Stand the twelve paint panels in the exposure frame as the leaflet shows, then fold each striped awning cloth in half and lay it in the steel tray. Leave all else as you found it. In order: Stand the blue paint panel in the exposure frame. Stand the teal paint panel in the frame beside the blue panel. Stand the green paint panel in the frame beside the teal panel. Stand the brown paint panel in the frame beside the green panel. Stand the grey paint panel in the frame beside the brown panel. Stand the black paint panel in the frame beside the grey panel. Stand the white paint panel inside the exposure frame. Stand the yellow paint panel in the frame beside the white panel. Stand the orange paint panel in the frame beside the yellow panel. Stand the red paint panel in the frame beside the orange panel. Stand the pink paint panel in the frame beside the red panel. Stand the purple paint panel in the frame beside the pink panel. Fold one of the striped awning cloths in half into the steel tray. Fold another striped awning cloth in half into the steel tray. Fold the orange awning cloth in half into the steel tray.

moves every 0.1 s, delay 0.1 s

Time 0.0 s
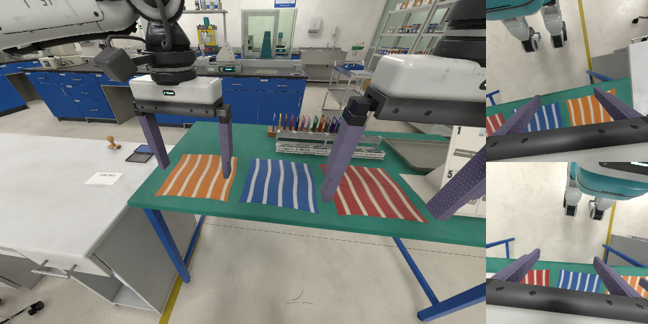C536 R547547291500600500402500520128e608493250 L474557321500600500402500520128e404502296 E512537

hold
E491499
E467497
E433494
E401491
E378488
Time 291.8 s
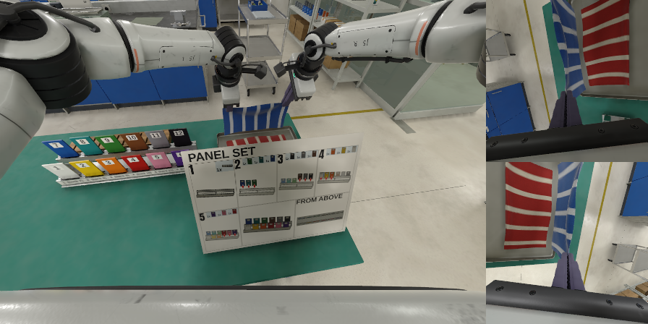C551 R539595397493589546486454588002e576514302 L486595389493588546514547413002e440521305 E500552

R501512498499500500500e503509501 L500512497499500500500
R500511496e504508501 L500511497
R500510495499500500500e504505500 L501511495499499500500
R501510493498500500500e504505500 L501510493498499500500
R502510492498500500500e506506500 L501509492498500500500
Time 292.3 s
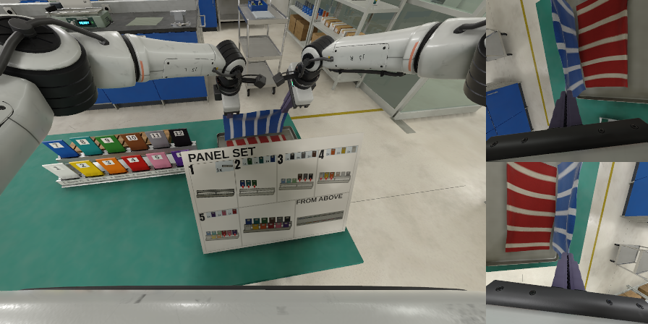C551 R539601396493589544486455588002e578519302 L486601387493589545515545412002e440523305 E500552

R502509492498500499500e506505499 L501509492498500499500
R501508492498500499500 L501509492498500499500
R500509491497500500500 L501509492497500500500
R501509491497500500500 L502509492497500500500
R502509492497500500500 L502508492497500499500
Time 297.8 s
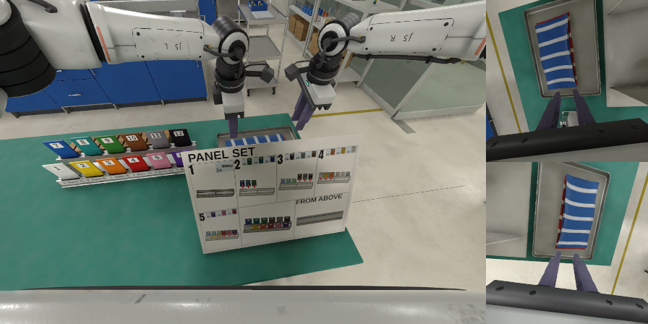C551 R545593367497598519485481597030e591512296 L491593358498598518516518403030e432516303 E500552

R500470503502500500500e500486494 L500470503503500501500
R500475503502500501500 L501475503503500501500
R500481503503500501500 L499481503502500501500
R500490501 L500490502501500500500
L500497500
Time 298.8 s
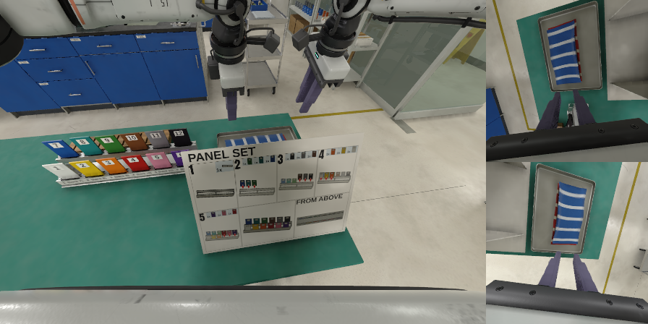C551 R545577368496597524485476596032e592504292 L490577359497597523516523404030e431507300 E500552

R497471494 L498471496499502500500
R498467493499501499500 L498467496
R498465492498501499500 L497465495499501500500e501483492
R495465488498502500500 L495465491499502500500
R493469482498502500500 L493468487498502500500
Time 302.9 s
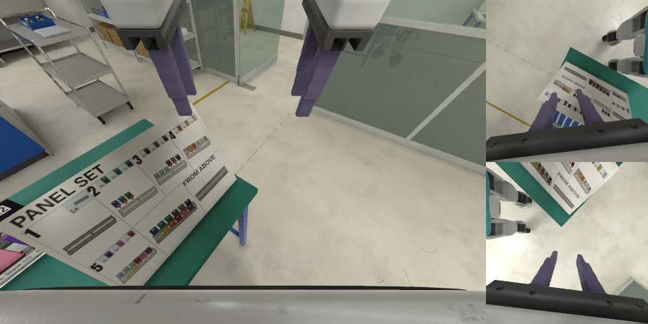C551 R527548326500599514500486599046e591483278 L472548326500599514500514401046e405493285 E500552

B489501423
B490501426
B491501430
B491500434
L499500500 B492500438
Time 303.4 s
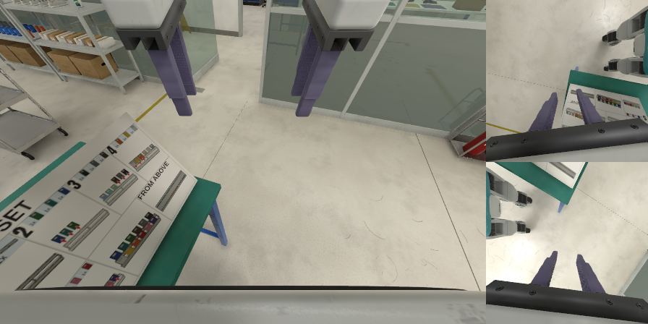C551 R527548326500599514500486599046e591483278 L472548326500599514500514401046e406493285 E500552

B493500444
B493501450
B494501456
R499499500 B495500462
B496500469
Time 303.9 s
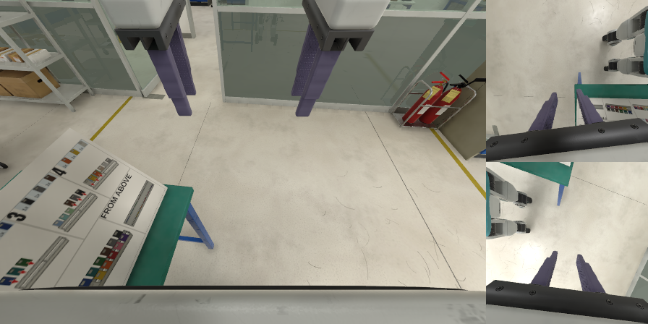C551 R527548326500599514500486599046e591483278 L472548326500599514500514401046e406493285 E500552

B497500476
R499500500 L499500500 B498500483
R498500500 L498500500 B499500490
B498500497
B494500500
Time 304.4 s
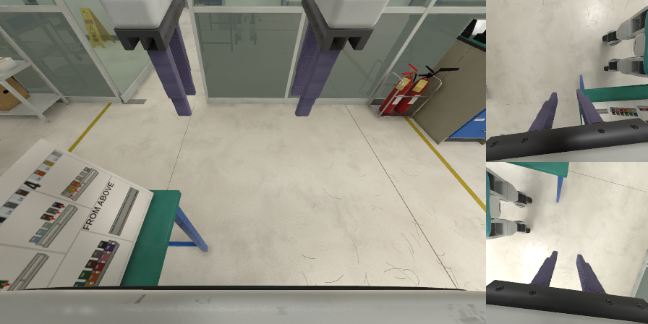C551 R527548326500599514500486599046e591483278 L472548326500599514500514401046e405493284 E500552

B487500501
B479500500
B471500500
B464500500
B458500501
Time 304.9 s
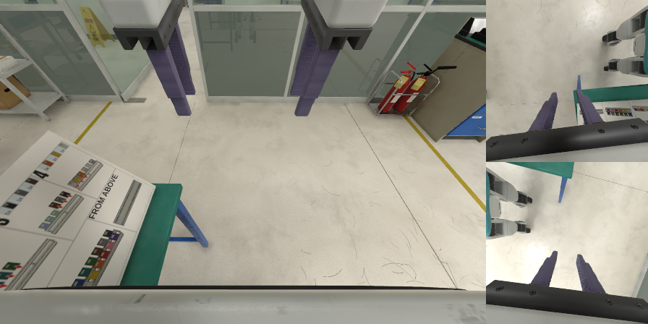C551 R526548326501599514500486599046e590483278 L472548326500599514500514401046e405493284 E500552

B452500501
B446500501
B442500501
B438500501
R500500500 B434500501
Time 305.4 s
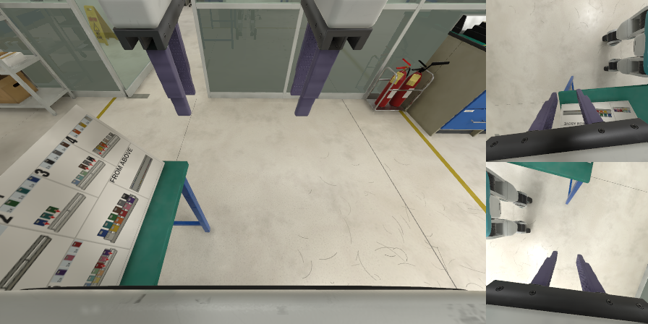C551 R526548326501599514500486599046e590483278 L472548326500599514500514401046e405493284 E500552

B432500501
B431500501
B430500501
B430500501
B431500501
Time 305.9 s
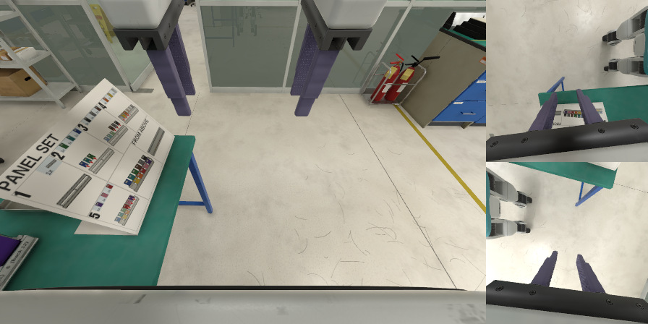C551 R527548326501599514500486599046e590483278 L472548326500599514500514401046e405493284 E500552

B433500501
B435500501
B438500501
B443500501
B448500501
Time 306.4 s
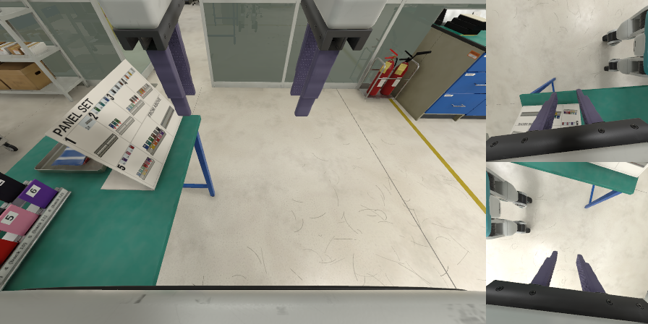C551 R527548326501599514500486599046e590483278 L472548326500599514500514401046e405493285 E500552

B454500501
B460500500
B467500500
B474500500
B481500501
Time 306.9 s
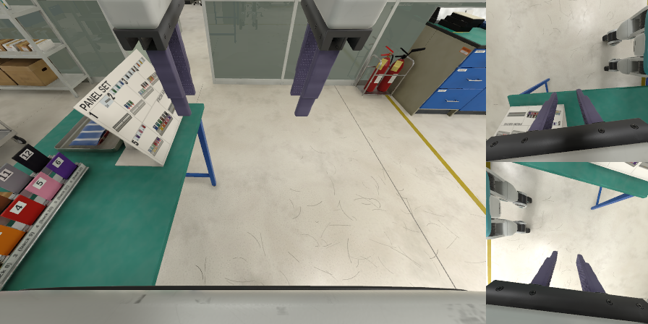C551 R527548326501599514500486599046e590483278 L472548326500599514500514401046e405493285 E500552

B488500500
B495500500
B500500503
B501500509
B500500515
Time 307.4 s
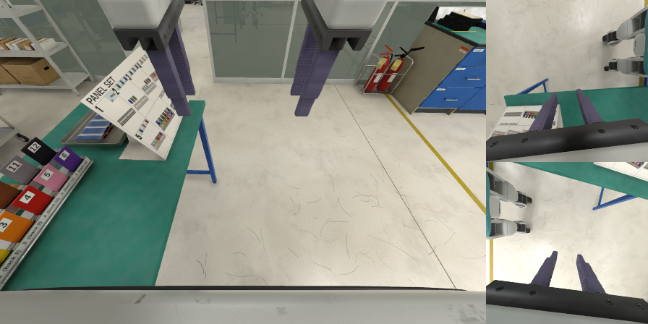C551 R526548326500599514500486599046e590483278 L472548326500599514500514401046e405493284 E500552

B500500521
B500500526
R499500501 L499500500 B499500532
B499500537
R499500499500499500500 B500500543
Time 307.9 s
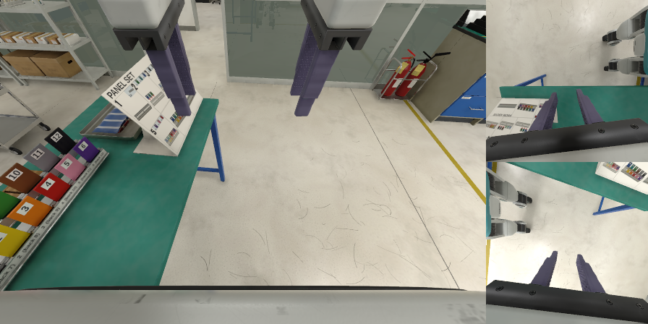C551 R526548326500599514500486599046e590483278 L472548326500599514500514401046e405493284 E500552

B500500548
B500500552
B500500556
B500500561
R499500500 B500500565
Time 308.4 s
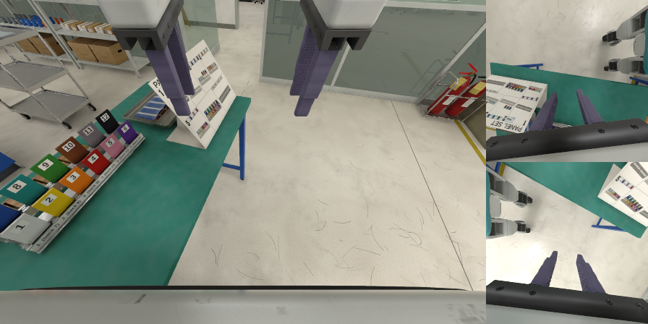C551 R526548326500599514499486599046e590483278 L472548326500599514500514401046e405493284 E500552

L499500500 B500500568
B500500571
B500500575
B500500578
B500500579
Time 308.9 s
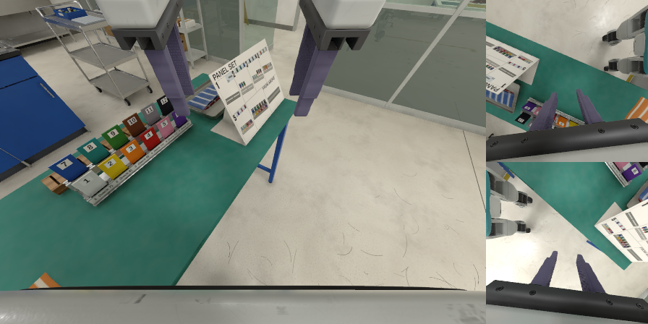C551 R526548326500599514499486599046e590483278 L472548326500599514500514401046e405493284 E500552

B500500581
B500500582
B500500584
B500500584
B500500584
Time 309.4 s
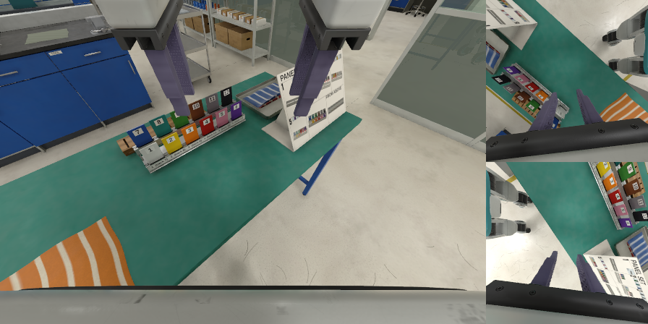C551 R526548326501599514499486599046e590483278 L472548326500599514500514401046e405493284 E500552

B500500584
B500500584
B500500582
B500500581
B500500579
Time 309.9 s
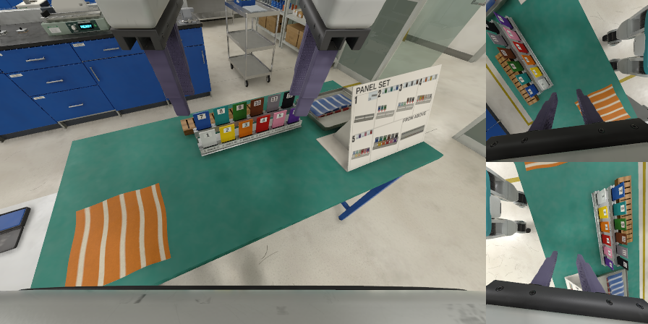C551 R526548326501599514499486599046e590483278 L472548326500599514500514401046e405493284 E500552

B500500577
B500500574
B500500571
B500500568
B500500564
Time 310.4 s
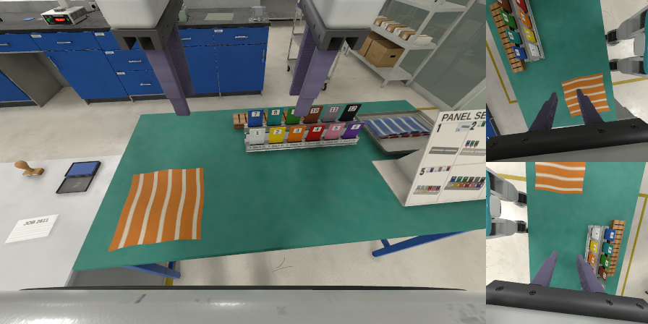C551 R526548326501599514499486599046e590483278 L472548326500599514500514401046e405493284 E500552

B500500560
B500500556
B500500552
B500500547
L501500500 B500500541
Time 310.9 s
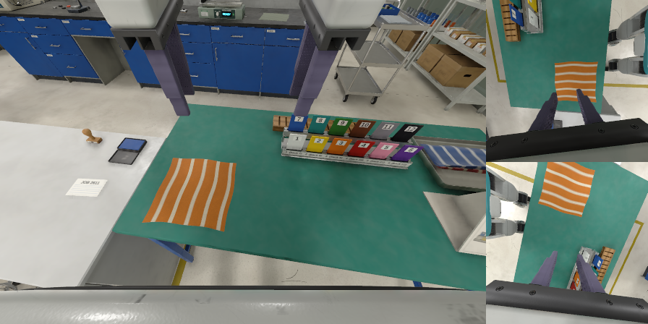C551 R526548326501599514499486599046e590483278 L472548326500599514500514401046e405493284 E500552

R501500500 B500500536
B500500531
B500500526
B500500520
B500500514
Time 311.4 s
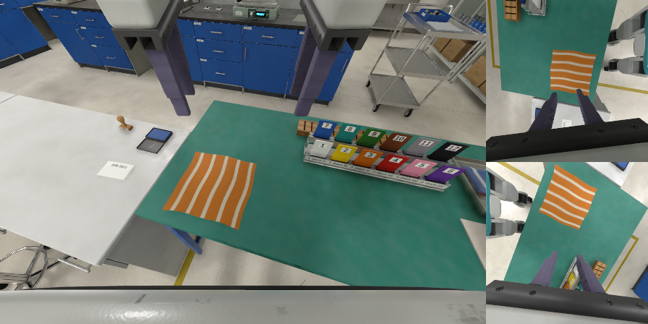C551 R526548326501599514499486599046e590483278 L472548326500599514500514401046e405493284 E500552

R501500500 L501500500 B500500508
hold
hold
hold
hold
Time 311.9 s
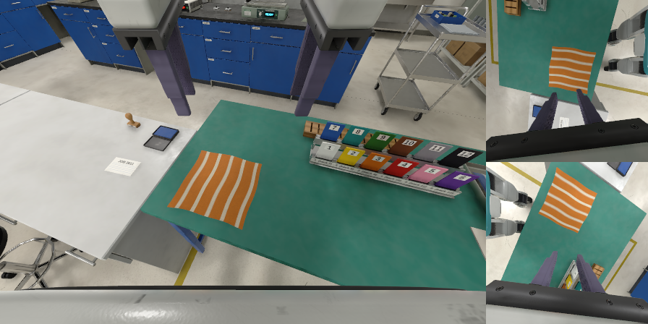C551 R526548326500599514499486599046e590483278 L472548326500599514500514401046e405493284 E500552

R497507500499501500500 L497507502499501500500
R494514499499502500500 L494514504499502500500
R491522499499504500500 L491522506498504500500
R489527499498505500500 L489527507498505500500
R487531499497505500500 L488532508498505500500
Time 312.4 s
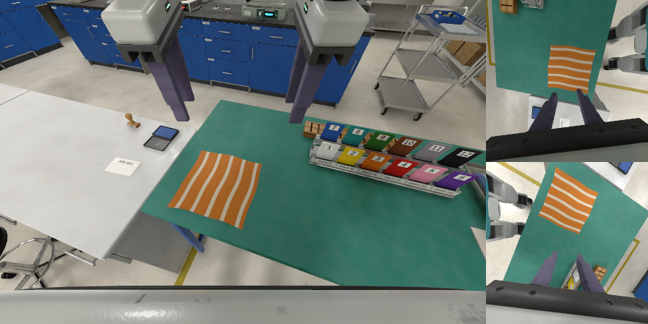C551 R524554326501599513502487599046e589484280 L470553327500599512497512401046e403496285 E500552

R486534499497505500500 L487534510498505500500
R486535499498506501500e486507512 L487535510497505500500
R486535498498506501500 L487534509497506500500
R486534498497506501500 L487534509498506501500
R485534499497506501500 L486534509498505501500e495515503
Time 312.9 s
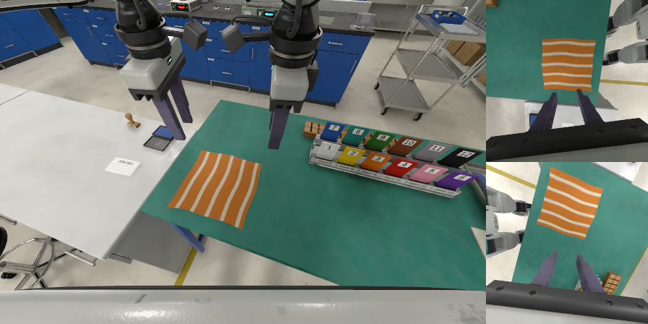C551 R517572325502600507513493599046e581489288 L463572332501600507487507401046e398507288 E500552

R485534499498505501500 L487534509497505500500e496514503
R485534498498505501500 L488534509497506500500
R486534499498505501500 L488535508498506501500
R487535499498505501500 L489535508499505501500
R489535499498504501500 L491536506499503501500
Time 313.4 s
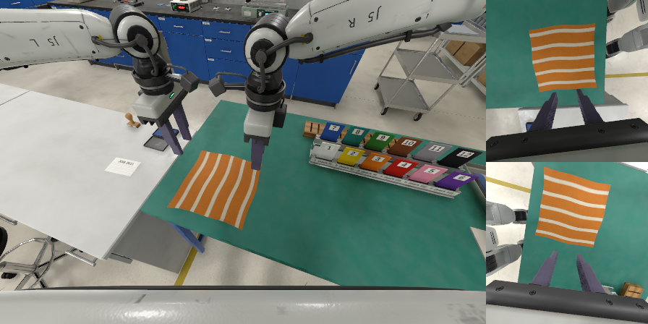C551 R509591324501600502523498597046e572497295 L456591337501600502476502403046e396516290 E500552

R492536500499503501500 L494536505499502500500
R496537500500502500500e489516508 L497536503499502500500
R498536500500501500500e490515507 L498537501
R499536500 L499537500
R500537500 L500537500
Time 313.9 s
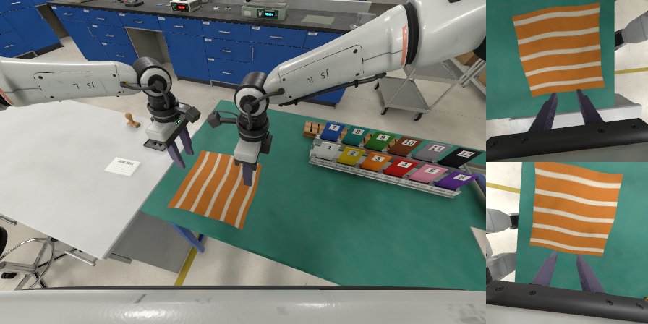C551 R505611324501600500528500596046e565507301 L452611339500600500472500404046e397526293 E500552

R500535499 L501535500e505513504
R500531500 L501531500
R500525500e499517504 L500524500
R500518500e503518504 L500518500
R500509501e504511502 L500510501
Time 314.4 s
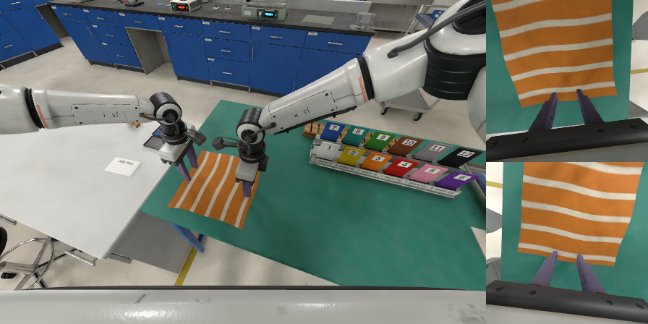C551 R505629324500600500528500596046e562518304 L453629339500600500472500404046e399533295 E500552

hold
hold
hold
hold
hold
R500501500 L500501500
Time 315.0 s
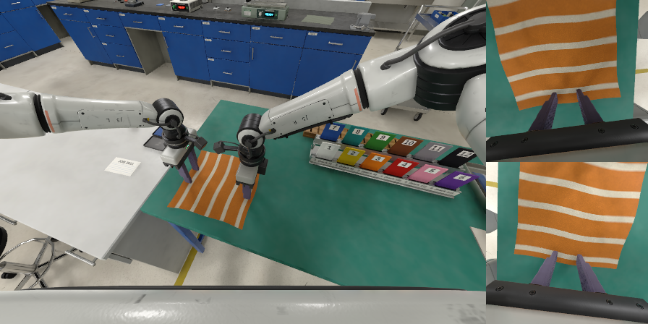C551 R505632324500600500528500596046e563521305 L453632340500600500472500404046e400535295 E500552

R500502500 L500502499
R500502499 L500504499
R500502499 L500505500
R500502500 L500505500
R500503500 L500504500
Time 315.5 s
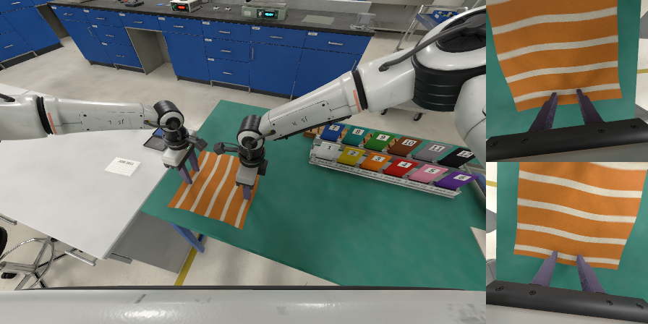C551 R505633324500600500528500596046e563521305 L453633339500600500472500404046e400535295 E500552

R500503500500500500496 L500504500500500500496
R500503500
R500503501
R500504501
L500503500
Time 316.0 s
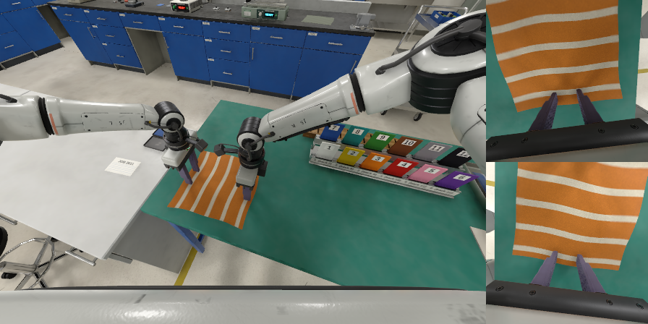C551 R505634324500600500528500596043e562522306 L453634340500600500472500404043e400536296 E500552

R500503500
R500502500500500501495 L500504500500500500495
hold
hold
R500503500 L500503500
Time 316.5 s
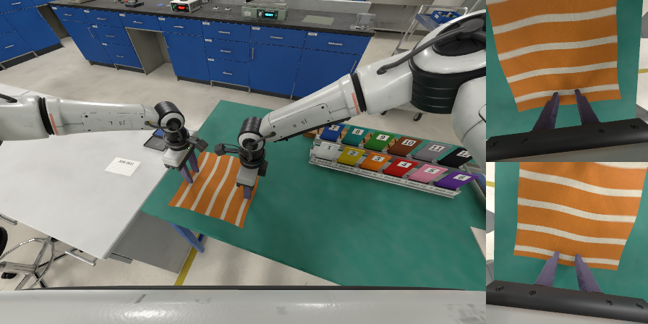C551 R505634324500600500528500596038e563522305 L453634340500600500472500404038e400536296 E500552

R500503500500500500496 L500503500499500499496
hold
L499504500500500500500
hold
R500504500500500500496 L499504500500500500496
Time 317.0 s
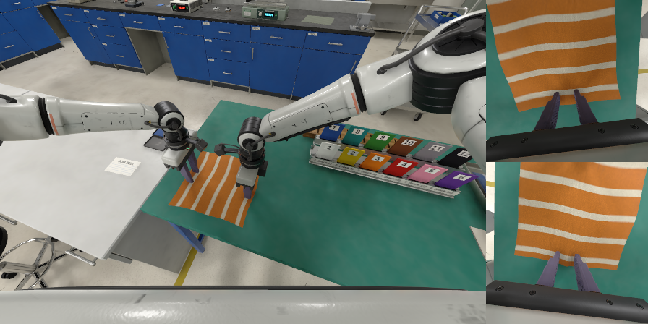C551 R505634324500600500528500596034e563522305 L453634340500600500472500404034e400536296 E500552

hold
R500503500500500500497 L500503500500500500497
L500504500
R500503500500500500497 L500504500499500500497
hold
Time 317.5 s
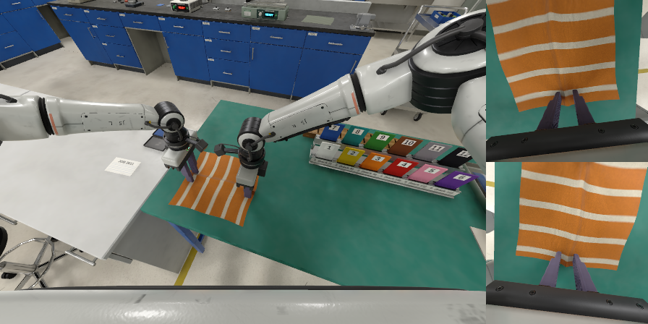C551 R505634324500600500528500596026e563522306 L453634340500600500472500404026e400536296 E500552

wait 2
R500503500500500500496 L499504500500500500496
hold
L499504499
hold
R500504500500500500496 L499504499499500500496
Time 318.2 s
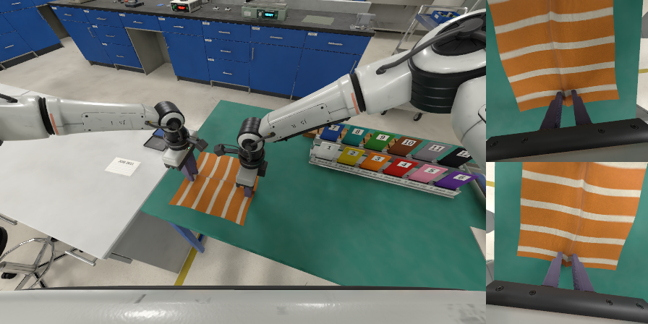C551 R505634324500600500528500596022e562522305 L453634340500600500472500404022e400536296 E500552

hold
hold
R500503501 L499504499500500500500
R500503501499500500495 L499504499500500500495
L499505500
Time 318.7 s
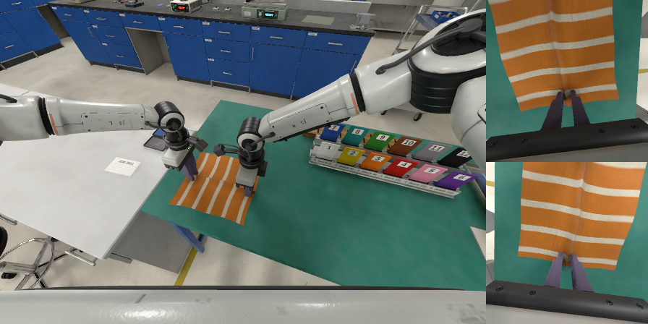C551 R505634324500600500528500596014e562522305 L453634340500600501472500404014e400536296 E500552

R500504500
L499504500
R500503500500500500496 L499504500500500500496
hold
hold
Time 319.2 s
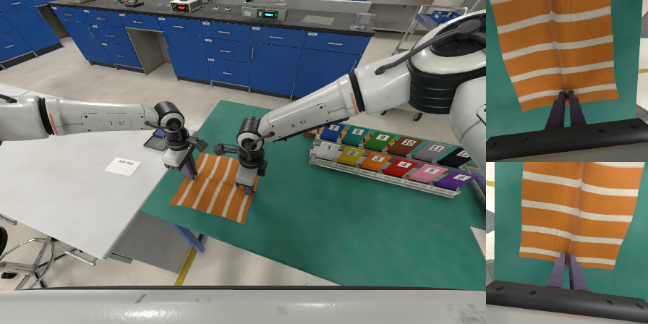C551 R505634324500600500528500596011e562522306 L453634340500600501472500404011e400536296 E500552

hold
R500503500500500500497 L499505500499500500497
hold
L499504500
hold
R501502500500500501495 L499504500500500500495
hold
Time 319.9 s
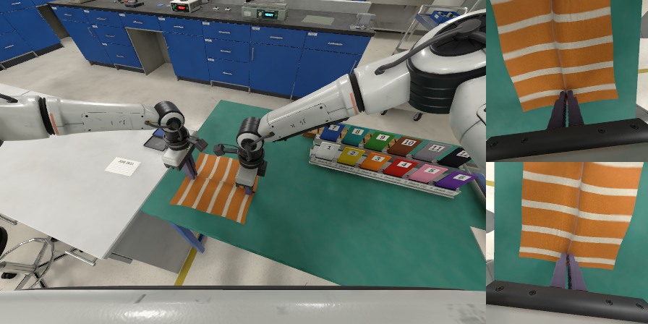C551 R505634324500600500528500596006e562522306 L453634340500600500471500404006e400536296 E500552

R500503500 L499504499
hold
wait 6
R501500500 L499501499
R501496500 L499497499
R500490500 L500492500
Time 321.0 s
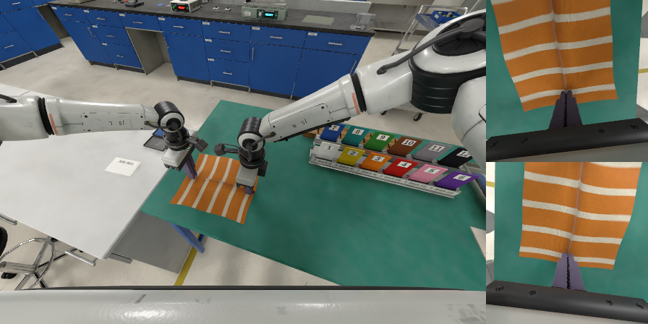C551 R505634324500600500528500596002e563522305 L453634340500600500471500404002e400536295 E500552

R500485500 L500486500
R500484500 L500483500
R500484500499500499500 L500483500
R500482500 L500483500
R501482500 L500482500
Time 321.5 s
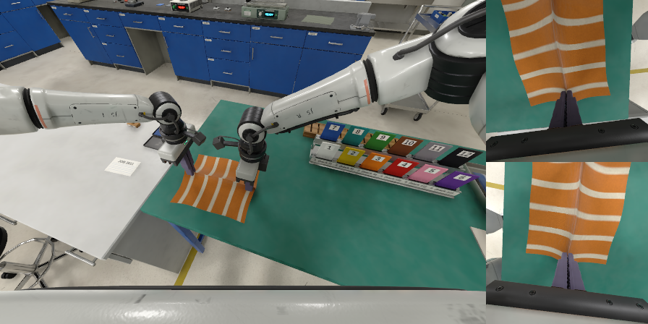C551 R505626324500600500528500596002e564518304 L453626339500600500471500404002e399532294 E500552

R501483500 L500482500
R500483500 L500483500
R500483500 L499483500
R500483500 L499483500
R500483499 L500483500
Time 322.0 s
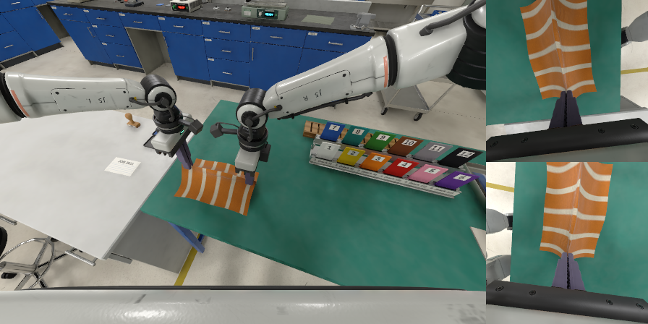C551 R505616324500600500528500596002e567512303 L452617339500600500471500404002e397528293 E500552

R500482500 L500483500499500500500
R500482500 L500482501
R500483500 L500483500
R501483500 L500483500
R500483500 L500482500
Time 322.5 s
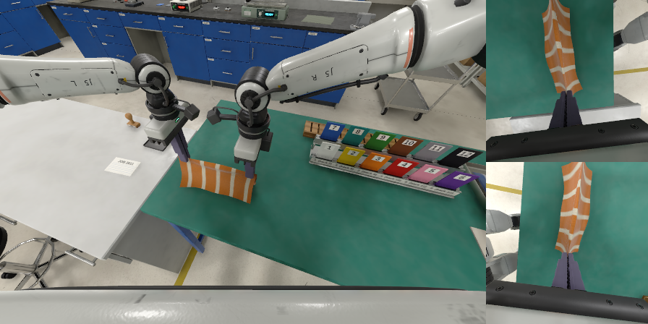C551 R505606324500600500528500596002e569507301 L453607339500600499471499404002e397524292 E500552

R500484500e500489496 L500484500e500490498
R500486500 L499486500
R500488500500501499500 L500488500
R500491500 L500492500
R500496500500500500500 L500496500
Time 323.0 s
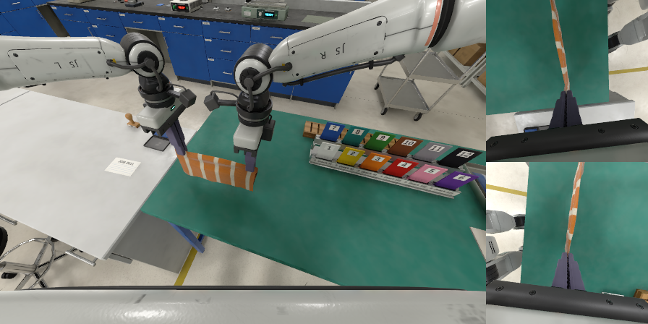C551 R505598324501600500529500596002e569503299 L453599339500600499471499404002e396520291 E500552

hold
hold
hold
hold
R500499500 L500499500
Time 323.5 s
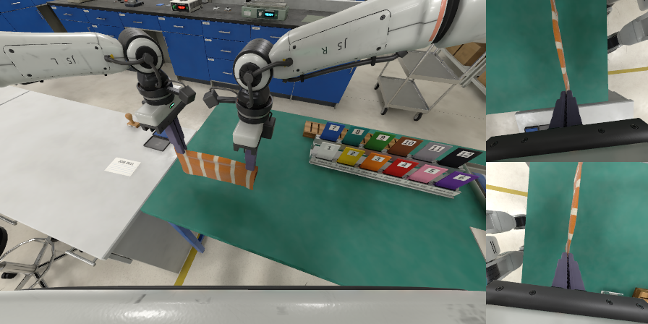C551 R505597324500600500529500596002e570502299 L453598339500600499471499404002e396519291 E500552

R500494500 L500494500501500500500
R500487500501500500500 L500487501
R500480500502500499500 L500480501502500499500
R501476500503500499500 L500475500503500499500
R501472501503500499500 L500472499503499499500
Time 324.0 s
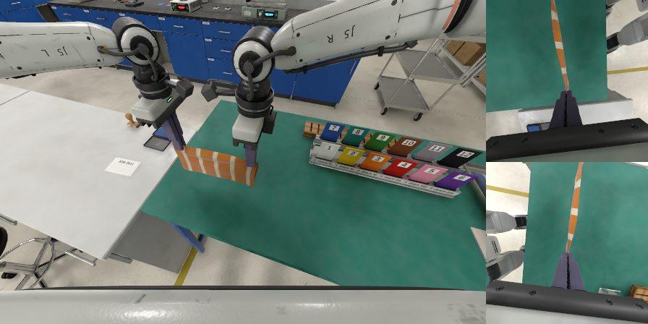C551 R505592324501600501529499596002e570500297 L453592340501600501471501404002e395517290 E500552

R503470501503499499500 L503470499503499499500
R506470501505498498500 L505470498504498499500
R509470501506497498500 L507470496506497499500e498484492
R510470502506496498500 L508470495506496499500e498483491
R512471502506495498500 L510471494506495498500
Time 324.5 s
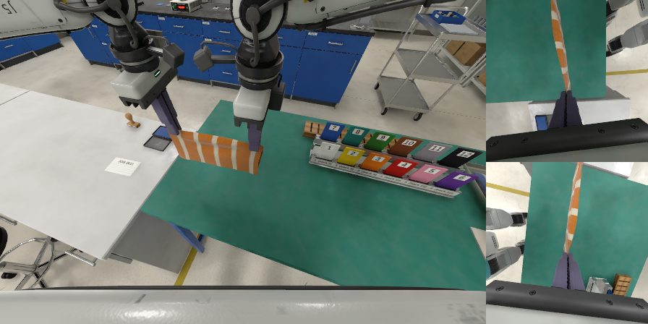C551 R507576324503599510526490596002e573491292 L455576338503600509474510404002e394510286 E500552

R512472503506495498500e511484484 L511471494507495498500
R512472503506496498500 L510471494507496499500
R512471502507496498500 L510471494506496499500
R512471503507495499500 L511472494506495499500
R512471503507495499500 L511471494507495499500
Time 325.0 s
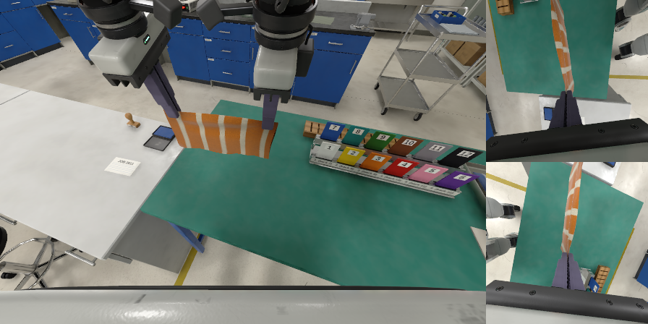C551 R514559326505597522517477596002e580483283 L460560335504597522483522404002e393502282 E500552

R512471502507495499500 L511471494507495499500
R512472502507496499500 L510471494507495499500e506482493
R511471503506496499500 L510471494507496499500e507482492
R511471503506495499500 L511471494507496499500e508483493
R511472502507495499500 L511472494507495500500
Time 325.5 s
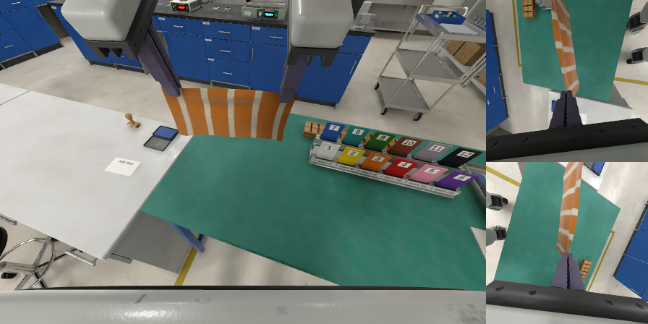C551 R520543327503594535508465593002e588479276 L466544332503594535492535407002e396494279 E500552

R511473502507496499500 L511473494506496500500
R510476502506496500500 L510476494506496500500
R507481502505497500500e509497488 L508481496505497499500
R505486501504498500500 L505486498503498500500
R503492501 L502492499
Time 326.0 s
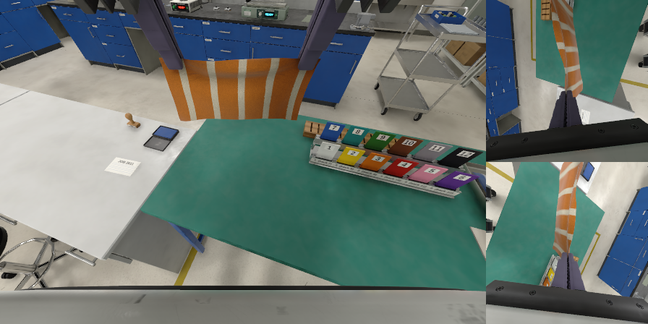C551 R525530328500589545501455589002e594477269 L472530329500589546499546411002e401486276 E500552

R501498501 L501497500501499500500
hold
hold
hold
hold
